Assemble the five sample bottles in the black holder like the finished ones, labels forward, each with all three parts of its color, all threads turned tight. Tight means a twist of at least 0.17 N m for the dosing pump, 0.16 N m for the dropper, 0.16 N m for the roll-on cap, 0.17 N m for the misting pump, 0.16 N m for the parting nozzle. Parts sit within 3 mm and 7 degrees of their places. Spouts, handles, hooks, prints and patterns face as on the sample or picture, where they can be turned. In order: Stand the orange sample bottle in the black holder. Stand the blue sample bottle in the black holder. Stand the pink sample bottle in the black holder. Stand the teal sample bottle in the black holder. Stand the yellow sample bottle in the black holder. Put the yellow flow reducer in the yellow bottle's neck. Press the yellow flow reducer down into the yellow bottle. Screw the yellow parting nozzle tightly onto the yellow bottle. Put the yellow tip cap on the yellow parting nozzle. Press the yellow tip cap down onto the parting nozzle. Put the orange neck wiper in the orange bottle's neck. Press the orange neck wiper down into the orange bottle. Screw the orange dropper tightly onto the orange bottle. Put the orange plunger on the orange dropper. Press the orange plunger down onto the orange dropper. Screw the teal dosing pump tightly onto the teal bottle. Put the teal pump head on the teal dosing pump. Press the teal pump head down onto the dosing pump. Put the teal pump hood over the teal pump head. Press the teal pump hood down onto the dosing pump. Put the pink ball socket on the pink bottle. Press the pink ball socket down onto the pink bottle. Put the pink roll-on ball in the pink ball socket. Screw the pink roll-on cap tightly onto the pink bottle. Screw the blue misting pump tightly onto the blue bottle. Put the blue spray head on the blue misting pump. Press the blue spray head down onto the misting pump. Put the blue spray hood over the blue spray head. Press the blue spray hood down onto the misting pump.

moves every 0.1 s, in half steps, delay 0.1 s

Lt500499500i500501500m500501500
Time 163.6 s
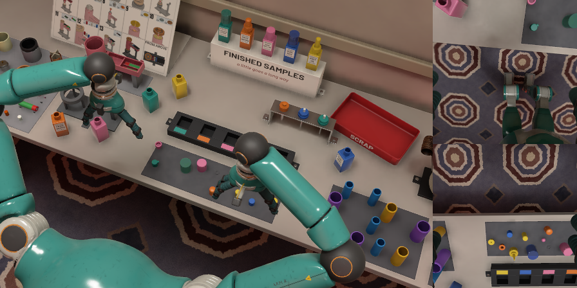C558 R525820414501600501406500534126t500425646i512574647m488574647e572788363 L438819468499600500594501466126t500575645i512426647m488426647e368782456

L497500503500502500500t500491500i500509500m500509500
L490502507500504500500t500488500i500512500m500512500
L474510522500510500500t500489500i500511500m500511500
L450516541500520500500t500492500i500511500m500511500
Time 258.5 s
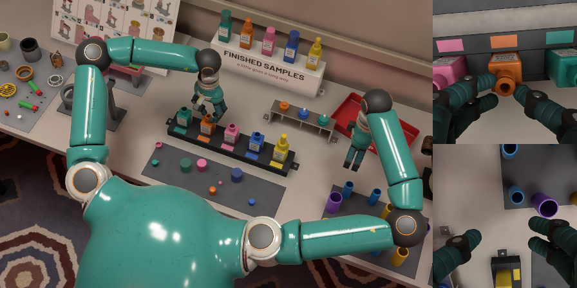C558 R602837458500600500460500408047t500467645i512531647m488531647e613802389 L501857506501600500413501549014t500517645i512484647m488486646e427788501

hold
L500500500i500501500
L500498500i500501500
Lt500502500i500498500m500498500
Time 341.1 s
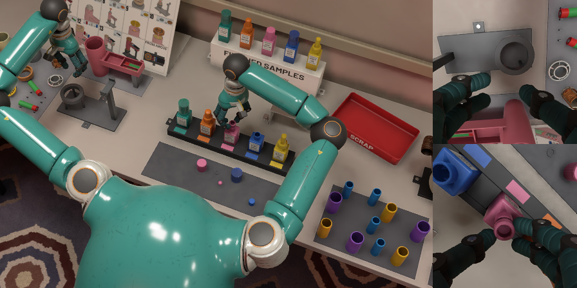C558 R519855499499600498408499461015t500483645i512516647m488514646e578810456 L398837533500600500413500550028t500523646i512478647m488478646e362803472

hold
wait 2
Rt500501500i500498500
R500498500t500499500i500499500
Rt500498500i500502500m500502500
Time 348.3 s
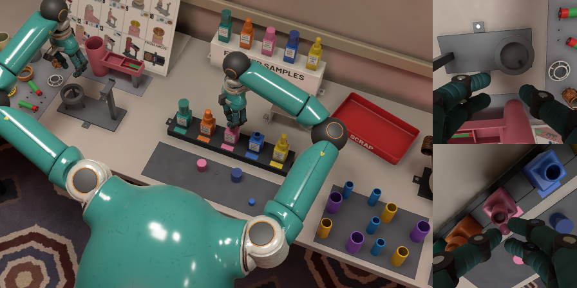C558 R519848497500600499556500417003t500489645i512511647m488507646e579809456 L398837533499600500413500550028t500523646i512478647m488478646e362803472

R500510503
R500504500
hold
hold
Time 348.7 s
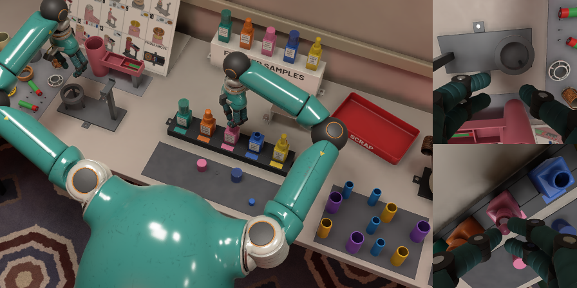C558 R519849497500600500556500417003t500489645i512511647m488507646e579809456 L398837533500600500413500550028t500523646i512478647m488478646e362803472

R500504500501500499500
R499506501
R497510500
R497510500
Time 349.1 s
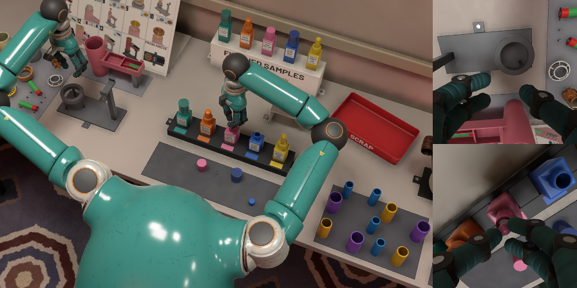C558 R519850497500600500556500417003t500489645i512511647m488507646e579810456 L398837533500600500413500550028t500523646i512478647m488478646e362803472

R500510500
R500510500
R500508500
R500506500
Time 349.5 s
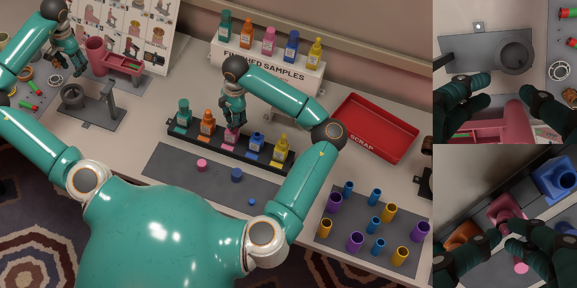C558 R519852497500600500556500417003t500489645i512510647m488507646e579811456 L398837533500600500413500550028t500523646i512478647m488478646e362803472

hold
hold
R500502500t500501500i500498500
R500500500t500501500i500500501
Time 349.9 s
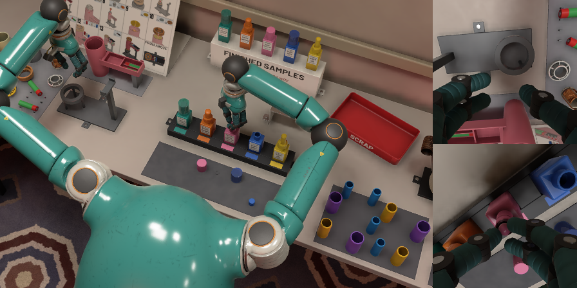C558 R519852497500600500556500417003t500488646i512510647m488507646e579811456 L398837533500600500413500550028t500523646i512478647m488478646e362803472

R500498500t500498500i500502500m500502500
R500496500t500497500i500503500m500503500
R500490500t500496499i500504499m500505500
R500484500t500494500i500506500m500509501
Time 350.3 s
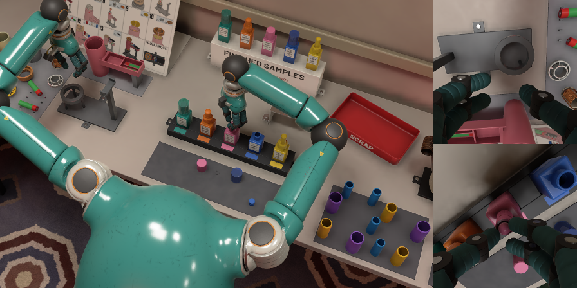C558 R519850497500600500556500417010t500485645i512513647m488510646e579810456 L398837533500600500413500550028t500523646i512478647m488478646e362803472

Ri500505500
R500496500t500497500m500506500
Rm500503500
Rm500502500
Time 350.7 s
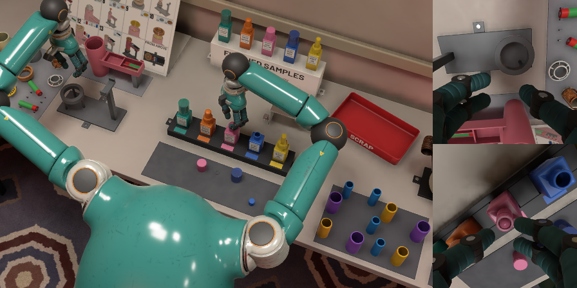C558 R519849497500600500556500417019t500481645i512518647m488517646e579810456 L398837533500600500413500550028t500523646i512478647m488478646e362803472

hold
R497498497
R491496492t500496500i500504500m500505500
R477500475500496500500t500493500i500507500m500508500
R458508457500494500500m500507500
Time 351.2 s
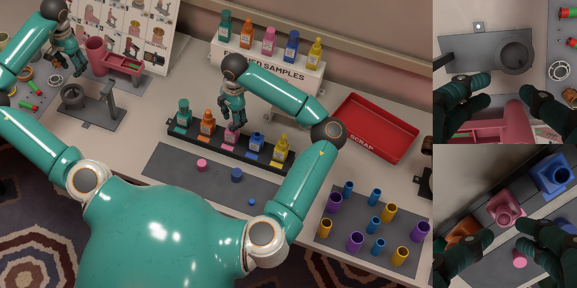C558 R515849493500600500558500418029t500477645i512522647m488522646e578809457 L398837533499600500413500550028t500523646i512478647m488478646e362803472

R440532438500492500500e485506510
R429556427500490500500e475514518
R432570430499490501500
R443574441499492501500
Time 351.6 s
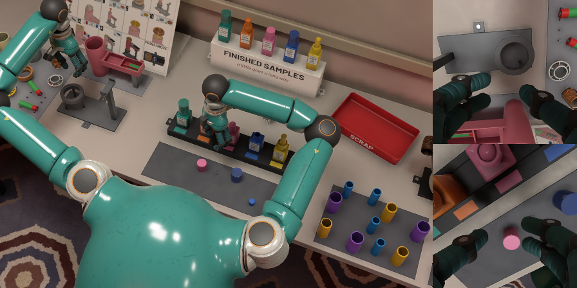C558 R502859480500600501562500422034t500474645i512524647m488525647e573813460 L398837533500600500413500550028t500523646i512478647m488478646e362803472

R465556461
R483532481500498500500
R493514493499498501500
R499504499
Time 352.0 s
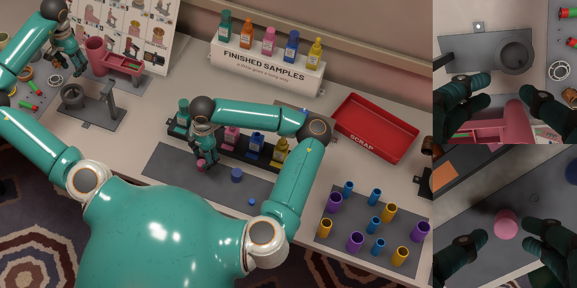C558 R497868475500600500564500423034t500474645i512525647m488525647e570818462 L398837533500600500413500550028t500523646i512478647m488478646e362803472

hold
hold
R500508500
R500518500
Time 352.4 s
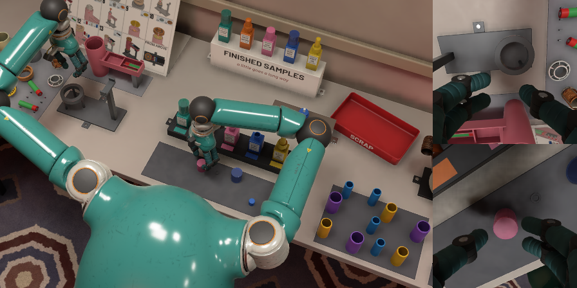C558 R497868475500600500564500424034t500474645i512525647m488525647e571818462 L398837533500600500413500550028t500523646i512478647m488478646e362803472

R500526500
R500530500t500504500i500495500m500496500
R499524499t500505500i500494500m500495500
R499512499t500505500i500494500
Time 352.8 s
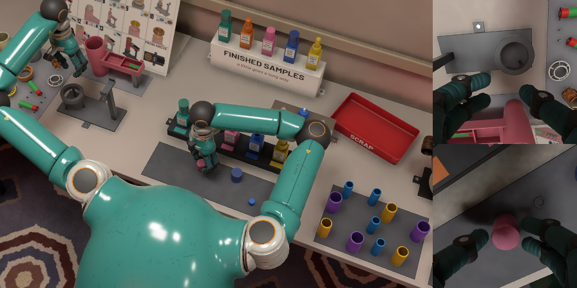C558 R497874475500600500565500424028t500477645i512521647m488523647e571822462 L398837533499600500413500550028t500523646i512478647m488478646e362803472

R500504500t500505500i500494499m500495500
Rt500505500i500494499m500495500
Rt500499500i500499500m500495500
Rt500503499i500497499m500499499
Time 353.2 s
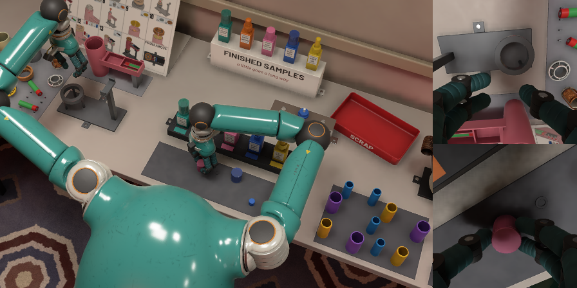C558 R497874475500600500565500424023t500478646i512518647m488519647e571822462 L398837533500600500413500550028t500523646i512478647m488478646e362803472

Rt500507497i500495498m500497498
R500492500t500511496i500493497m500495498
R501476501i500493498
R502448504t500508497
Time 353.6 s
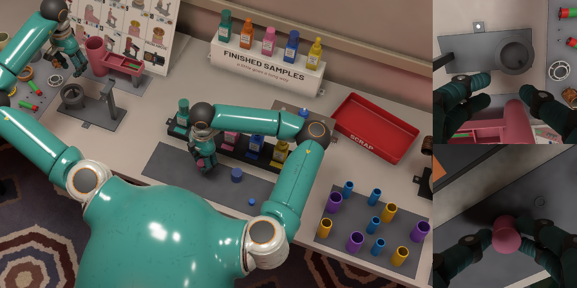C558 R497872475500600500564500424021t500481645i512518647m488519646e571821462 L398837533500600500413500550028t500523646i512478647m488478646e362803472

R506422508m500494498e497448494
R522406523500498500500
R539402540500496500500
R558414561497494500500
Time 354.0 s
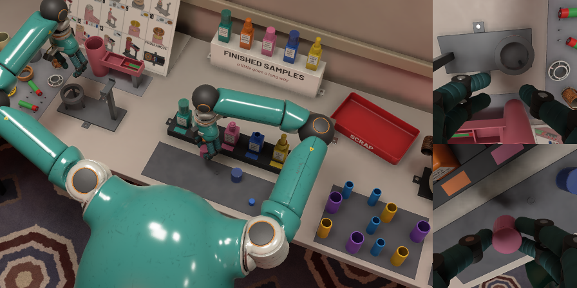C558 R503851481500600500566500425021t500481645i512518647m488519646e572810460 L398837533499600500413500550028t500523646i512478647m488478646e362803472

R570428575499492501500
R571456573500494500500e521484484
R564482563500494500500e515494490
R545498545e510504495
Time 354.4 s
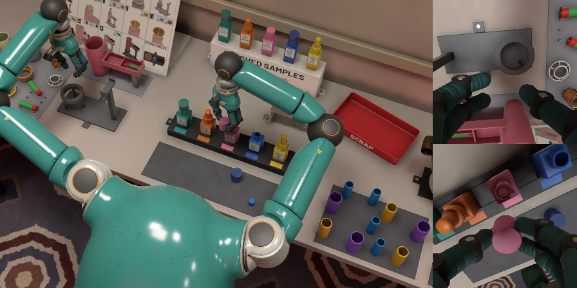C558 R518843496499600498569499428021t500481645i512518647m488519646e577807457 L398837533500600500413500550028t500523646i512478647m488478646e362803472

R526504528e504502498
R510510512e503506500
R502512504e501508501
Re500502500
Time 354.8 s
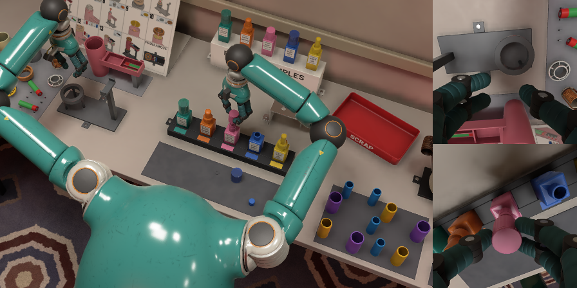C558 R520844498499600498570499428021t500481645i512518647m488519646e578808457 L398837533499600500413500550028t500523646i512478647m488478646e362803472

R499504499
hold
hold
R500504500500492497500
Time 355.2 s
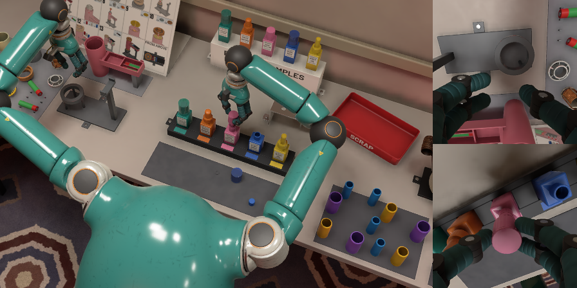C558 R520845498499600499570499429021t500481645i512518647m488519646e578808456 L398837533500600500413500550028t500523646i512478647m488478646e362804472

R499506499501486496500
R499508499501484496500
R499510499501486496500
R499516499500492497500
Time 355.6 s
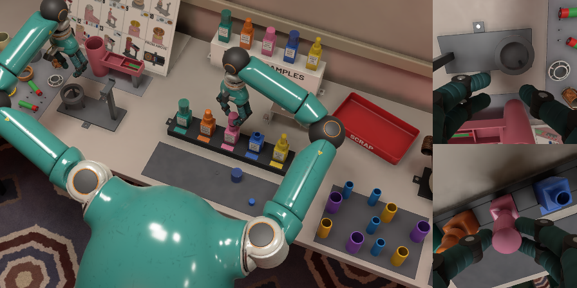C558 R520846498503600499577498436021t500481645i512518647m488519646e577809457 L398837533499600500413500550028t500523646i512478647m488478646e362804472

R499518499
R500518500
R500518500
R500520500
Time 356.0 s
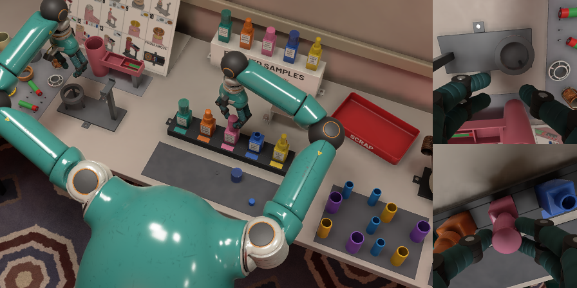C558 R520850498503600499577497437021t500481645i512518647m488519646e577811457 L398837533499600500413500550028t500523646i512478647m488478646e362804473

R500518500
R500514500
R500508500
hold
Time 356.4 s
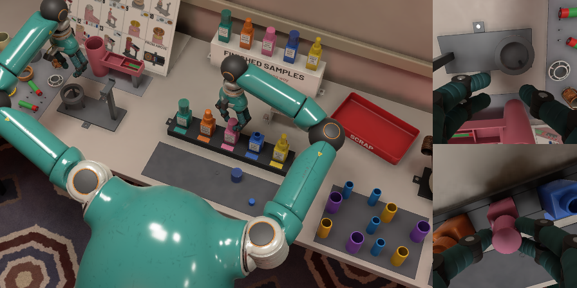C558 R520853498503600499577497437021t500481645i512518647m488519646e578813457 L398837533500600500413500550028t500523646i512478647m488478646e362804473

hold
R501502501500514500500t500512496i500489496m500491497
R501502501500534500500t500514495i500487495m500489496
R503502500499566499500t500515495m500488496e499492499
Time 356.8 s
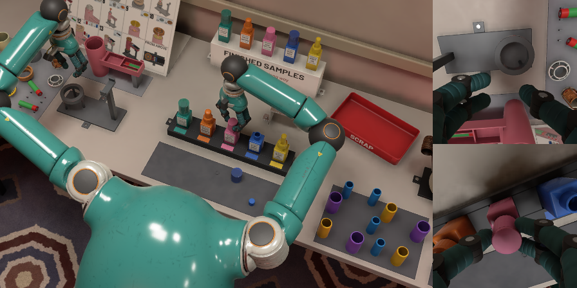C558 R520853498503600499569497428020t500481645i512517646m488519646e578813457 L398837533500600500413500550028t500523646i512478647m488478646e362804472

R503502500499596499500
R504502501499612499500e507488493
R504502501499618499500
R503502500499618499500
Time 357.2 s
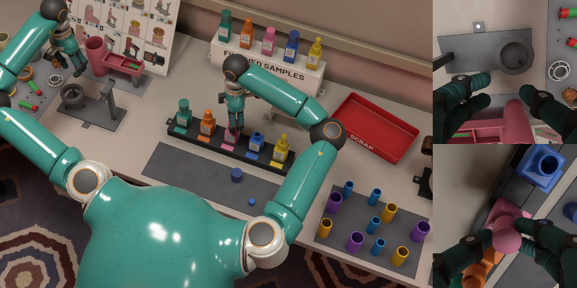C558 R520853498501600497488497401020t500481645i512517646m488518646e578810456 L398837533500600500413500550028t500523646i512478647m488478646e362803472

R504502498499618499500e508488491
R504502498499618499500
R503502497499618499500e511486488
R503502497499618499500
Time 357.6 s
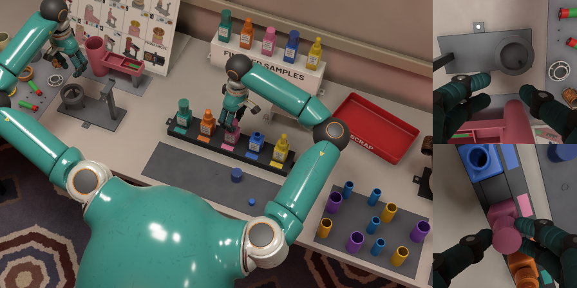C558 R521853498499600497422497437020t500481645i512517646m488518646e580808455 L398837533500600500413500550028t500523646i512478647m488478646e362804472

R501502496499620499500e508482488
R500502497499618499500
R500502497499618499500
R498502496499618499500e504480490
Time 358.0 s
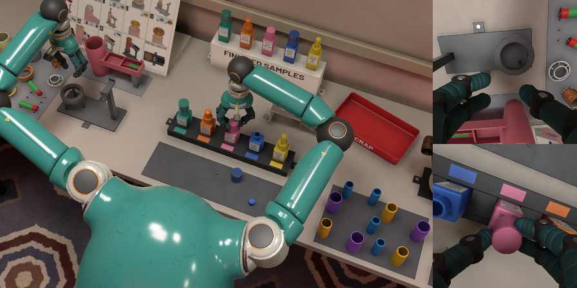C558 R521854497497600500405497531020t500481645i512517646m488518646e581804453 L398837533500600500413500550028t500523646i512478647m488478646e362804473

R498502496500618500500
R497502497499618499500
R499502499499618499500e496476493
R496502499499620499500
